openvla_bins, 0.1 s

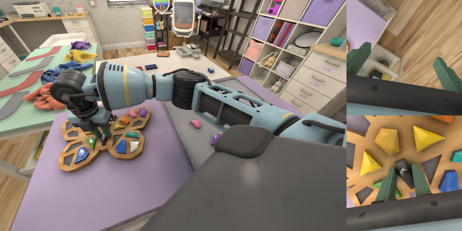R -260 72 483, 1 69 72, 100 -2 1, 27. L -433 178 29, 0 70 72, -73 49 -47, 110. Base. Head -43 46. Camera 431, 0 -70 -72

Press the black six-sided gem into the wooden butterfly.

128 128 128 129 128 128 86 128 128 128 128 128 128 255 128 128 128 128 128
